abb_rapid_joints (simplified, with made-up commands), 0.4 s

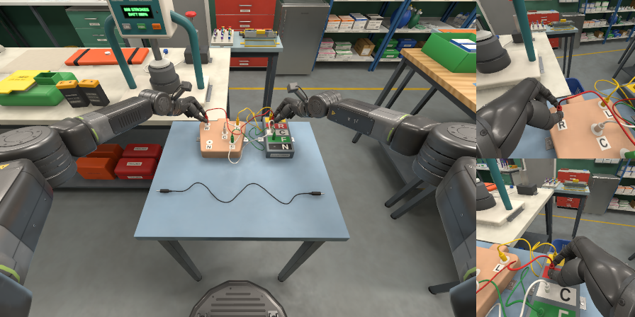R joints 81 32 -96 61 -90 26 -134, 683 -139 73, 7 56 -83, 99 -10 2, 0, tips 16 36 125, 16 58 127, 6 45 65, -10 42 57, -21 41 52. L joints 78 29 -91 56 92 -28 40, 692 128 72, 6 -57 -82, -100 -9 -1, 0, tips 16 -35 124, 16 -58 126, 7 -44 65, -10 -43 57, -21 -41 52. Torso joints 350. Base. Head 0 49. Camera 75 0 558, 65 0 -76, 0 -100 0
T_ROB_R: MoveAbsJ [80.8,31.7,-96.3,60.8,-90.4,26.3,-133.9], v10, fine, tool0;
T_ROB_R: g_MoveTo 0.1;
T_ROB_R: Set_thumb [15.6,36.3,124.6];
T_ROB_R: Set_index [15.6,58.1,126.8];
T_ROB_R: Set_middle [6.3,44.7,64.8];
T_ROB_R: Set_ring [-10.0,42.1,57.4];
T_ROB_R: Set_little [-21.3,41.1,52.1];
T_ROB_L: MoveAbsJ [78.3,28.8,-91.2,56.0,91.7,-28.4,40.2], v10, fine, tool0;
T_ROB_L: g_MoveTo 0.5;
T_ROB_L: Set_thumb [15.5,-35.3,124.0];
T_ROB_L: Set_index [15.9,-57.5,125.7];
T_ROB_L: Set_middle [6.7,-44.0,64.8];
T_ROB_L: Set_ring [-10.1,-42.7,57.3];
T_ROB_L: Set_little [-21.4,-41.1,52.1];
Set_torso [349.5];
Set_base [0.0,0.0,0.0];
Set_head [0.0,49.1];

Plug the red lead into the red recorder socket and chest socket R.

T_ROB_R: MoveAbsJ [80.7,31.6,-96.3,60.6,-90.4,26.4,-133.9], v10, fine, tool0;
T_ROB_R: g_MoveTo 0.0;
T_ROB_R: Set_thumb [17.7,53.5,118.2];
T_ROB_R: Set_index [18.7,40.9,120.4];
T_ROB_R: Set_middle [6.3,44.7,62.9];
T_ROB_R: Set_ring [-10.0,43.1,57.2];
T_ROB_R: Set_little [-21.3,42.1,51.2];
T_ROB_L: MoveAbsJ [78.2,28.7,-91.1,55.7,91.8,-28.4,39.9], v10, fine, tool0;
T_ROB_L: g_MoveTo 0.0;
T_ROB_L: Set_thumb [15.7,-43.3,122.0];
T_ROB_L: Set_index [16.9,-48.5,123.6];
T_ROB_L: Set_middle [6.7,-44.0,64.9];
T_ROB_L: Set_ring [-10.1,-42.7,58.3];
T_ROB_L: Set_little [-21.0,-41.1,52.3];
Set_base [0.0,0.1,0.0];
Set_head [-0.1,49.0];
